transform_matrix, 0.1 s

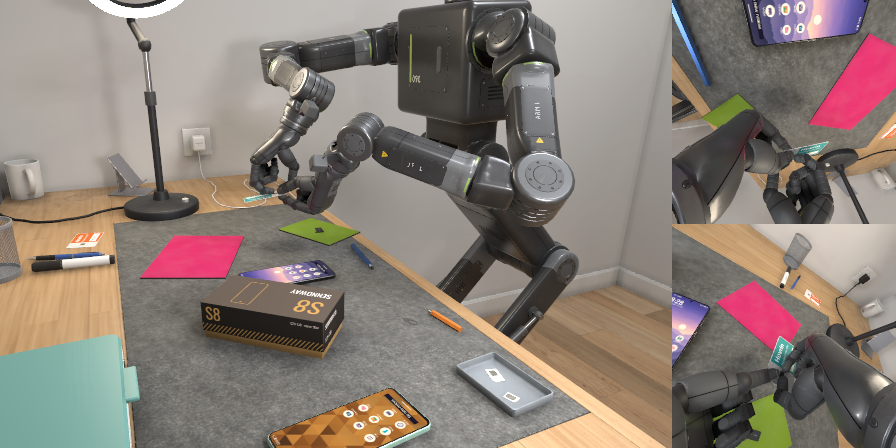R 464 49 96, -12 7 -99, 96 -26 -13, 1, tips 17 34 106, 18 57 108, 7 44 67, -10 41 59, -21 41 54. L 456 76 103, 51 -85 -14, 17 -6 98, 0, tips 17 -42 124, 17 -52 125, 6 -45 63, -10 -43 56, -22 -41 51. Camera 765 1015 377, -39 -86 -32, -91 41 1
right matrix: 0.269 0.956 -0.119 0.464 0.963 -0.262 0.068 0.049 0.034 -0.133 -0.991 0.096; gripper: 0.001; thumb: 0.017 0.034 0.106; index: 0.018 0.057 0.108; middle: 0.007 0.044 0.067; ring: -0.010 0.041 0.059; little: -0.021 0.041 0.054
left matrix: 0.843 0.167 0.511 0.456 0.526 -0.063 -0.848 0.076 -0.109 0.984 -0.141 0.103; gripper: 0.000; thumb: 0.017 -0.042 0.124; index: 0.017 -0.052 0.125; middle: 0.006 -0.045 0.063; ring: -0.010 -0.043 0.056; little: -0.022 -0.041 0.051

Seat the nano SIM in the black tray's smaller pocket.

right matrix: 0.269 0.956 -0.119 0.464 0.963 -0.262 0.068 0.049 0.034 -0.133 -0.991 0.095; gripper: 0.000; thumb: 0.018 0.037 0.105; index: 0.019 0.053 0.107; middle: 0.006 0.044 0.067; ring: -0.010 0.042 0.059
left matrix: 0.843 0.166 0.511 0.456 0.527 -0.063 -0.848 0.075 -0.108 0.984 -0.141 0.103; gripper: 0.001; thumb: 0.016 -0.059 0.117; index: 0.020 -0.032 0.116; middle: 0.006 -0.045 0.064; ring: -0.011 -0.043 0.056
